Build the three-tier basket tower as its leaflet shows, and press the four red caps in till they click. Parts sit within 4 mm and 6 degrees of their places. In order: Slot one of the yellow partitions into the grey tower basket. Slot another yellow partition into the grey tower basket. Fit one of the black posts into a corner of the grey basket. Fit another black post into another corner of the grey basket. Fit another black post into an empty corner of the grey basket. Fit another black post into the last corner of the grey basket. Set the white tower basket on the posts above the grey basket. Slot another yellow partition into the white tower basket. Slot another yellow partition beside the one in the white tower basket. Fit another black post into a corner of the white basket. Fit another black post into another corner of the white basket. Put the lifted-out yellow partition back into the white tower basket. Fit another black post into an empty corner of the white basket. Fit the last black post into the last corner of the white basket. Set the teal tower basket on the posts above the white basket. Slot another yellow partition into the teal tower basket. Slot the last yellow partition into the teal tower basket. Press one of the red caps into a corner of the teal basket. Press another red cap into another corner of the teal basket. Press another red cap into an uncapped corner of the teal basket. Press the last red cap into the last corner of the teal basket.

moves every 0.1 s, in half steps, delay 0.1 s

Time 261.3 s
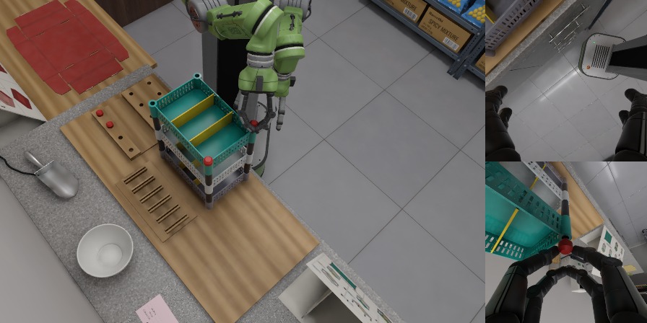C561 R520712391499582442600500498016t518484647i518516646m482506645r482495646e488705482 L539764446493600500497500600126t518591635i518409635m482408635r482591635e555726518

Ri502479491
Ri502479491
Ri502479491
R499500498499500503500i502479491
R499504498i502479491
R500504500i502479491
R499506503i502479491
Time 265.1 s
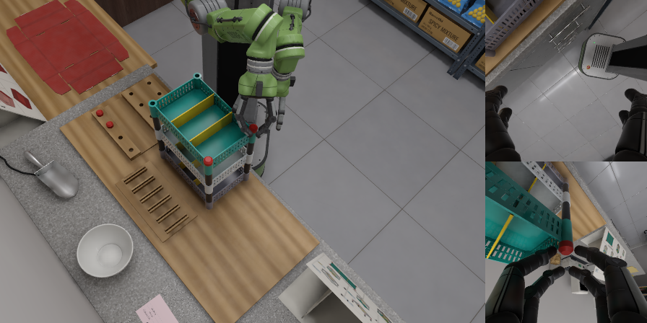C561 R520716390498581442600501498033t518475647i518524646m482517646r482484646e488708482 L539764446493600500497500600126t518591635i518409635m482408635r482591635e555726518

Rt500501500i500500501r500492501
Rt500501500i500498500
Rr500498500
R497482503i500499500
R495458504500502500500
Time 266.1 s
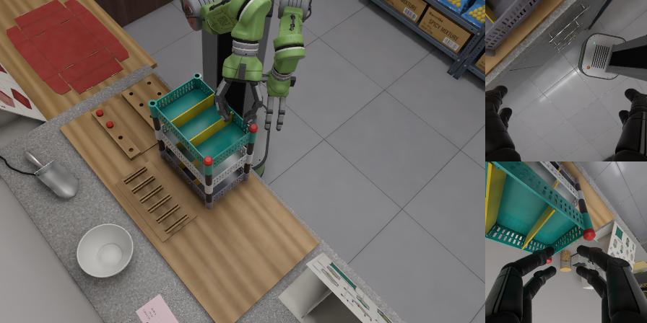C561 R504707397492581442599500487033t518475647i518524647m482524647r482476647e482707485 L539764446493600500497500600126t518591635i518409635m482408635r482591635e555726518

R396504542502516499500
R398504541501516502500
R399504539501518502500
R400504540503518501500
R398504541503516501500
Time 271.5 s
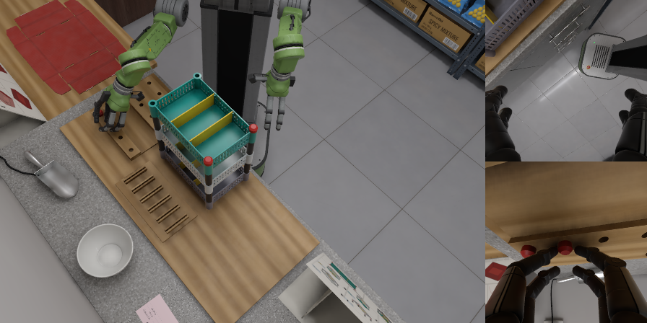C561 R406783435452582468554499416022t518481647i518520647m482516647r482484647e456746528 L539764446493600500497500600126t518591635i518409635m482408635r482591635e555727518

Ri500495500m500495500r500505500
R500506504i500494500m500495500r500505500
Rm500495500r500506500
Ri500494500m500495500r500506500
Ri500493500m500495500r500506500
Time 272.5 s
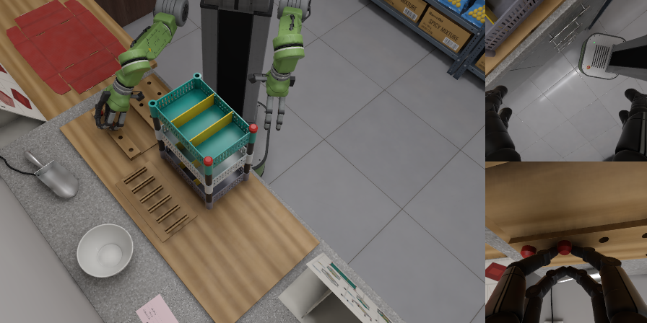C561 R406783435452582468554499416016t518483646i518514646m482505645r482496645e456746528 L538764446493600500497500600126t518591635i518409635m482408635r482591635e555727518

R500476504501496502500i500458473m500463472r500537471
R502448504500490500500
R507418501500482500500t501524489i500465480m500469480r500531479
R512398497500476500500t501518492i500472486m500477486r500524486
R522394490500472500500t500521491i500468484m500473483r500527483
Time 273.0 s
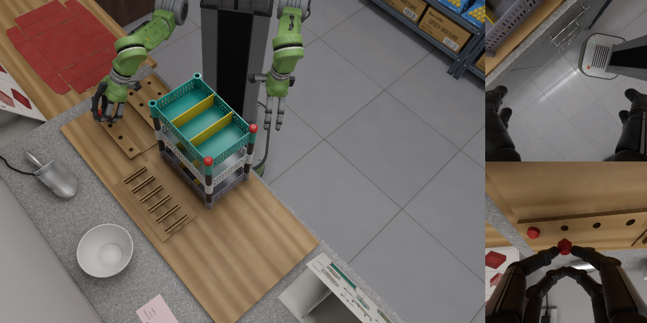C561 R407764434457582461566499425016t519483646i518515646m482505645r482495645e455743527 L538764446493600500497500600126t518591635i518409635m482408635r482591635e555727518

R532398483500472500500t500524489i500465480m500469479r500531479
R540402478500472500500t500527486i500461476m500466475r500534475
R549406473502470499500t500529484i500458472m500463472r500537471
R559414469502470499500
R567418468500472500500
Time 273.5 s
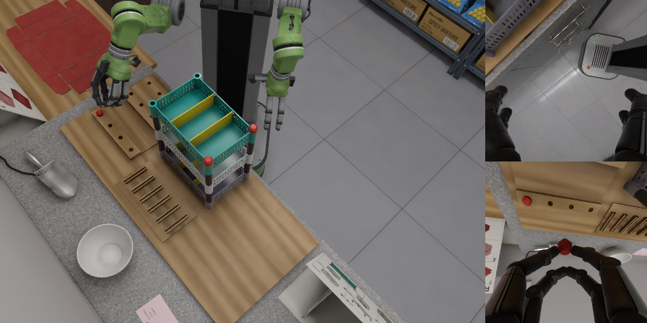C561 R421739426469582452584500446015t518483646i518514646m482505645r482496645e453736517 L538764446493600500497500600126t518591635i518409635m482408635r482591635e555727518

R569420467500472500500
R568420465499472498500
R566422466499474498500
R566422466499472498500t500526486i500461475m500465475r500534475
R568422465499472498500t500524489i500464479m500469479r500531479
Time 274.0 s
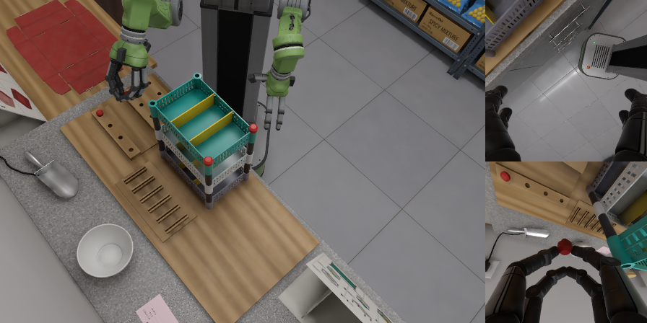C561 R438720417481582446594500467015t518483646i518514646m482505645r482496645e455724504 L538764446493600500497500600126t518591635i518409635m482408635r482591635e555727518

R566426466500472500500t500519492i500470485m500475485r500525485
R563446470500468500500t500516494i500474488m500478488r500522488e509452472 Le500502500
R556470473497468499500t500519491i500470484m500474484r500526484e505472482
R537502484497474499500t500523489i500466481m500471481r500530480e500502491
R513524494497482499500t500526487i500463478m500467477r500533477e496522502 Le500496500
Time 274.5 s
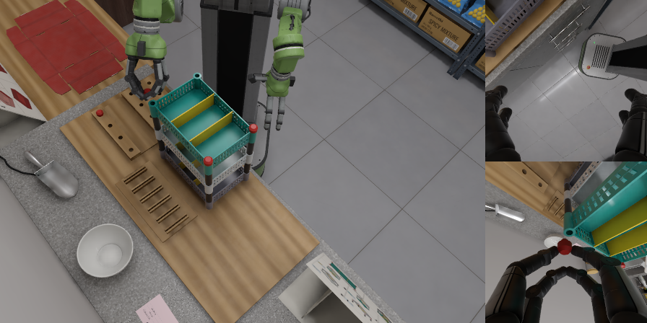C561 R454709409496582443600500493016t518483646i518514646m482505645r482495645e457715497 L539764446493600500497500600126t518591635i518409635m482408635r482591635e555727518

R503520501499490498500t500524488i500464479m500468479r500532478e495518504
R499506503t500518492i500472486m500476486r500524485e496506502
Rt500513495i501478491m500482491r500518491e498502501
Rr500518490
Ri501478490
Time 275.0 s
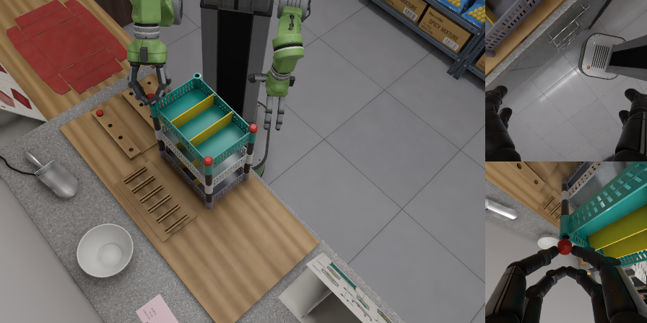C561 R454712409499582443600499497016t518482646i518515647m482506646r482495646e456717497 L538764446493600500497500600126t518591635i518409635m482408635r482591635e555727518

R501502502
R502504499499500498500
R502504499
R501504502
R499508503
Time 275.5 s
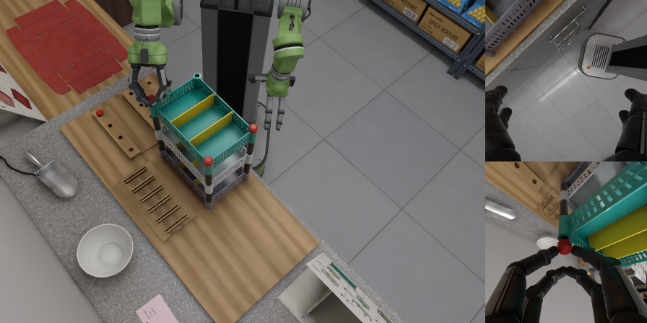C561 R454713408500582442600498497016t518482646i518515647m482506646r482495646e456718498 L538764446493600500497500600126t518591635i518409635m482408635r482591635e555727518

R499510503
R501510502
R501510502
R499510503
R499512503
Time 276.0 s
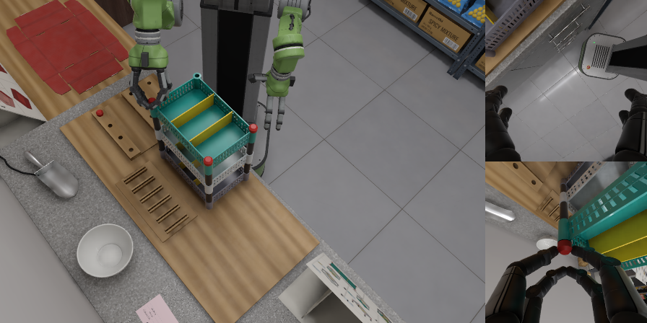C561 R454716408500581442600499497016t518482646i518515647m482506646r482495646e456720498 L538764446493600500497500600126t518591635i518409635m482408635r482591635e555727518

R499518503t500517493i501474487m500478487r500522487
R501522502t500520491i501470484m500474483r500526483
R501522502t500523489i501467481m500470480r500530480
R500524500t500526487i501463478m500467477r500533476
R498524501502500499500t501528485i500460475m500464474r500536473
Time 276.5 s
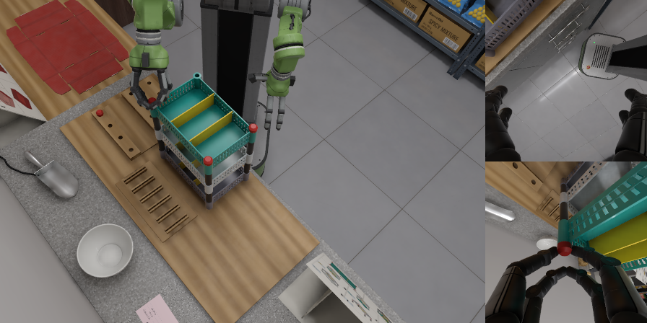C561 R454717408499581441600499497015t517483646i518514646m482505645r482496645e456721499 L539764446493600500497500600126t518591635i518409635m482408635r482591635e555727518

R498522501t501530484i500459473m500463472r500537471
R500514500t501529484
R500508500
R500502500
R499496503
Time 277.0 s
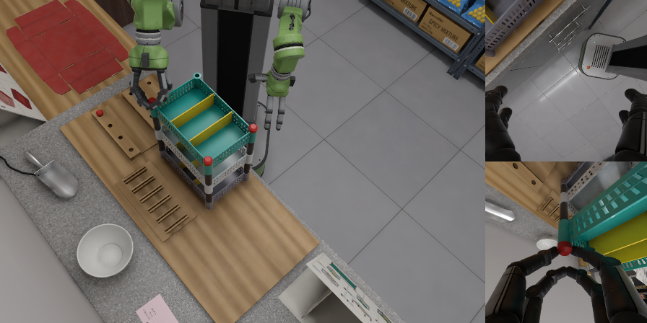C561 R454716408500582442600499497015t518483646i518514646m482505645r482496645e456720498 L539764446493600500497500600126t518591635i518409635m482408635r482591635e555727518

R499494503
R499492503t500527486i500461476m500465475r500534475
Rt500521491i500469484m500473483r500527483
Rt500514495i500477490m500481490r500519490
Rt500513495i500478491m500482491r500518491
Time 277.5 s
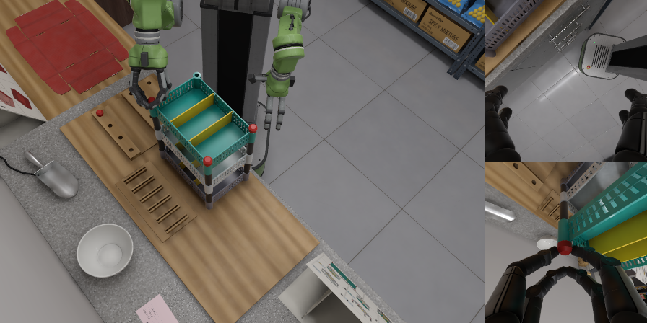C561 R454716408500582442600498497016t518482646i518514646m482505645r482495646e456720498 L538764446493600500497500600126t518591635i518409635m482408635r482591635e555727518

Rr500518490
Rt500511496i500483493m500486493r500514493
R501502502t500504499i500494498m500495498r500505498
R502506504t500499500i500501500m500501500r500499500
hold
Rt500498500i500501500m500501500r500499500
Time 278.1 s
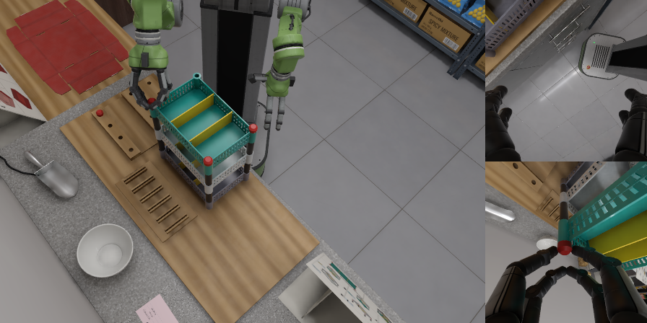C561 R454716408500582442600499497020t518480647i518516647m482507646r482493646e456720499 L538764446493600500497500600126t518591635i518409635m482408635r482591635e555727518

Rt500498500i500502500m500502500r500498500
Rt500494500i500505500m500507500r500493500
Rt500492500i500508500m500515500r500484500
Rt500495500m500514500r500485500
R499498503t500499500m500510500
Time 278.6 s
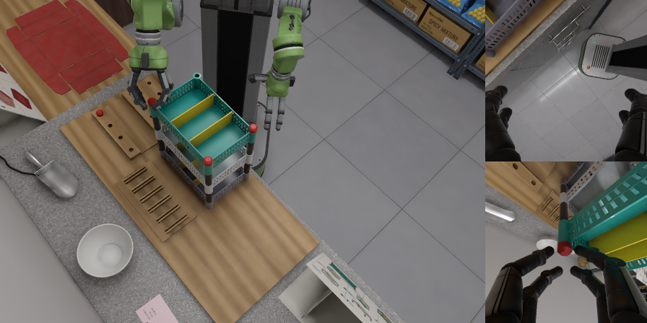C561 R454717408500582442600498497035t518473647i518523647m482519646r482481646e456720499 L538764446493600500497500600126t518591635i518409635m482408635r482591635e555727518

Rt500503500r500495500
Rm500502500
R501492502
R499472503500502500500
R494454507498506501500
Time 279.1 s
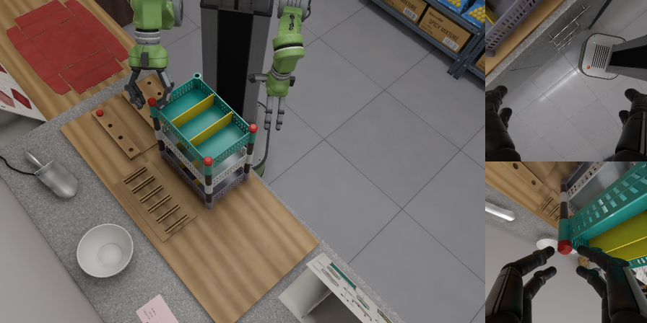C561 R454714408499582442600498497033t518475647i518525647m482524646r482476646e456719498 L538764446493600500497500600126t518591635i518409635m482408635r482591635e555727518

R473462523498514501500
R445486540498520501500
R430518549498520501500
R426544551498518501500
R424556551499518503500
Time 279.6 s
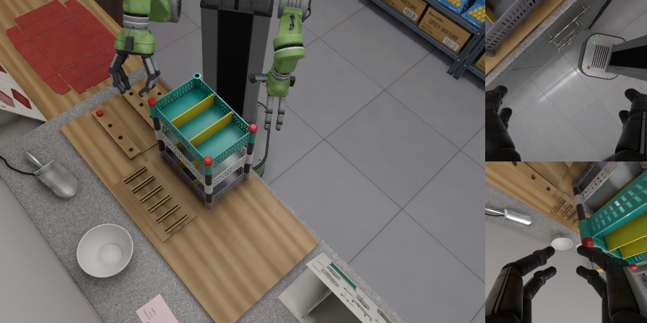C561 R440714418490580441598499481033t518475647i518525647m482524646r482476646e453721505 L538764446493600500497500600126t518591635i518409635m482408635r482591635e555727518

R426558551499518503500
R428558550499516503500e496538559
R428556550499516503500
R428556550498518501500
R428558550498518501500
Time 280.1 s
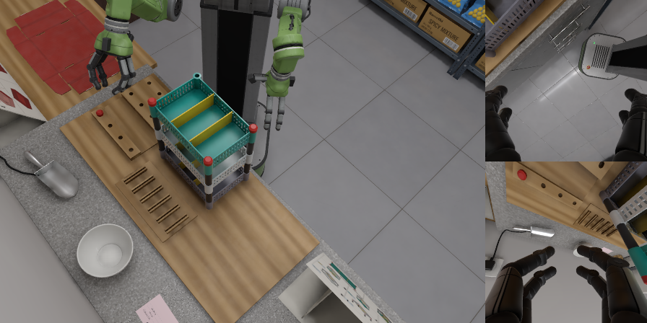C561 R419730431480579442594499466033t518475647i518525647m482524646r482476646e452732520 L538764446493600500497500600126t518591635i518409635m482408635r482591635e555727518

R433564547499518503500
R436570544499518503500
R443578539499518503500
R452584535499520503500
R463590530499520503500
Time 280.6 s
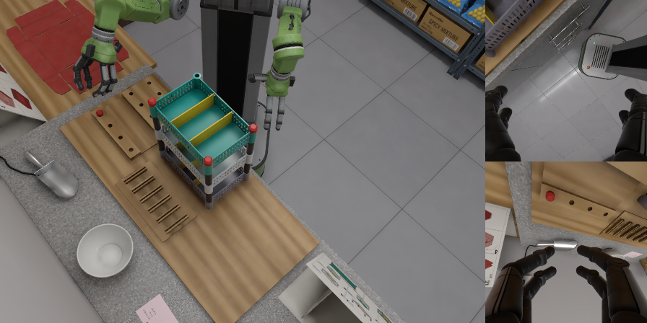C561 R402750442469578445587500451033t518475647i518525647m482524646r482476646e456741532 L538764446493600500497500600126t518591635i518409635m482408635r482591635e555727518

R469594525498518501500
R480596518498518501500
R490592511499516503500
R498574505499512503500
R501550502498508501500
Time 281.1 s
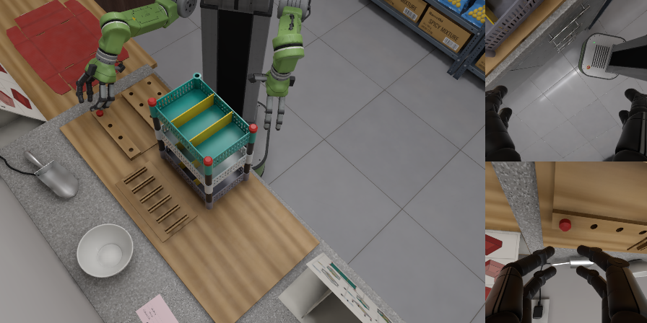C561 R397775446461577450578500438033t518475647i518525647m482524646r482476646e461745540 L538764446493600500497500600126t518591635i518409635m482408635r482591635e555727518

R501526502498504501500
hold
hold
hold
R500512500
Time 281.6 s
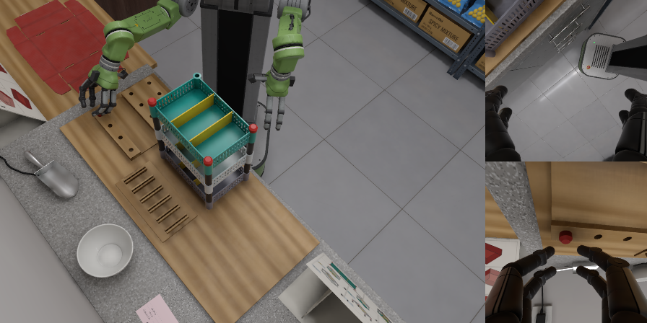C561 R396777446460577450578500437033t518475647i518525647m482524646r482476646e462746541 L538764446493600500497500600126t518591635i518409635m482408635r482591635e555727518

R500524500
R501526502
R501522502
R501514502
hold
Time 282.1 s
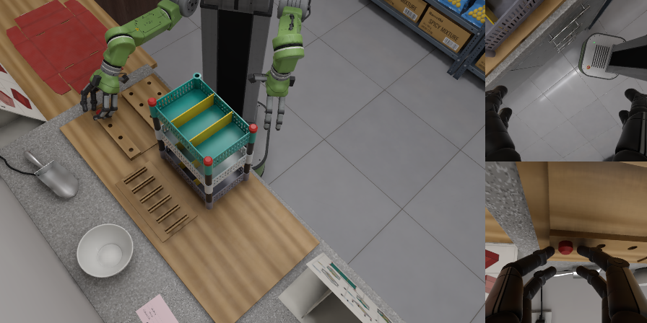C561 R396783445460576450578499437033t518475647i518524647m482524646r482476646e462746542 L538764446493600500497500600126t518591635i518409635m482408635r482591635e555727518

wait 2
Rt500503500i500497500m500498500r500502500
Rt500505500i500495500m500496500r500505500
Rt500501500
Rm500496500r500505500
Ri500495500m500496500r500505500
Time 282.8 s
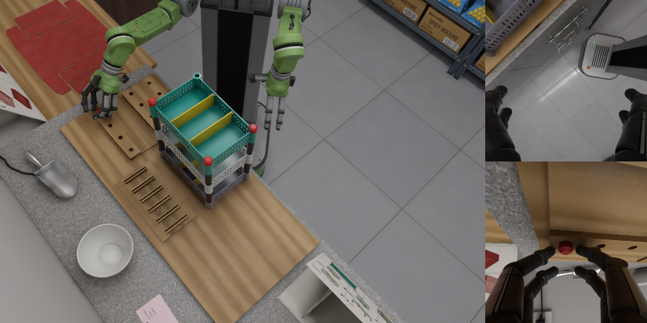C561 R396783446460576449578499437030t518476647i518522647m482520646r482481646e462746542 L539764446493600500497500600126t518591635i518409635m482408635r482591635e555727518

Ri500495500m500496500
Ri500494499m500496500r500505500
Rm500496500r500505500
Ri500494500m500496500r500505500
Rm500496500r500505500
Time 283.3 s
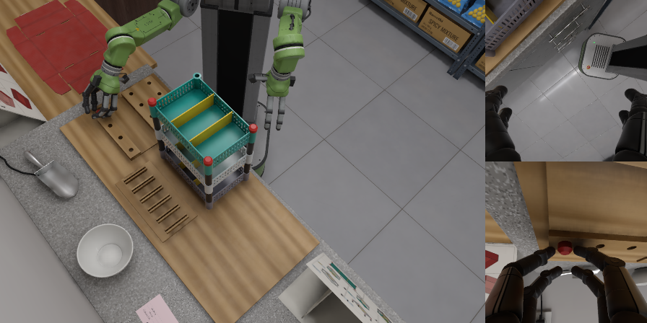C561 R396783445460576450578499437025t518477647i518518646m482514646r482487646e462746542 L539764446493600500497500600126t518591635i518409635m482408635r482591635e555727518

Ri500496500m500496500r500505500
Ri500495500m500496500r500505500
Rt500499500i500494500m500496500r500505500
Rm500496500r500504500
Ri500497500m500496500r500503500
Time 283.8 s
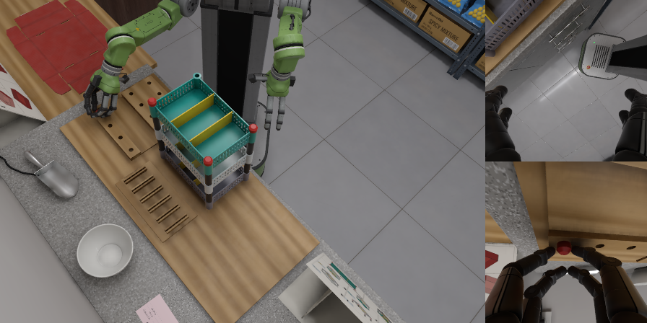C561 R397783445460576449578499437023t518476647i518515647m482509646r482494647e462746542 L539764446493600500497500600126t518591635i518409635m482408635r482591635e555727518

Ri500499499m500495500
Rt500512497i500482493m500485493r500516492
Rt500524491i500467482m500471481r500531480
Rt500530484i500457471m500461469r500541467
Rt500528486m500462471r500539469
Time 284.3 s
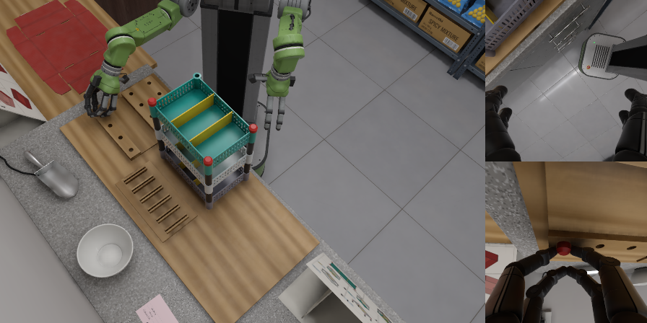C561 R397783445460576450578499437016t518481646i518513646m482505645r482496646e462746542 L539764446493600500497500600126t518591635i518409635m482408635r482591635e555727518

R500500504t500528486i500457472m500462471r500540469
R500476504i500458472
R503448503501496502500i500457471
R520420500500488500500
R543410498500482500500t501525488i500461475m500465475r500537473
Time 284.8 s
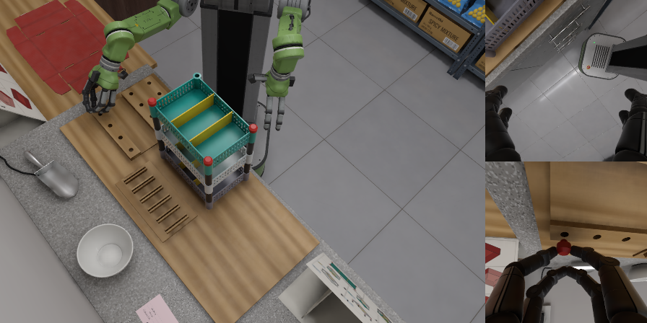C561 R400771445463577448581500441016t518481645i518513646m482505645r482496646e462745541 L538764446493600500497500600126t518591635i518409635m482408635r482591635e555727518

R566416495500482500500t501528486i500458471m500462471r500540469
R581424490500482500500
R586430488500482500500
R587432489500482500500
R587432489499482498500
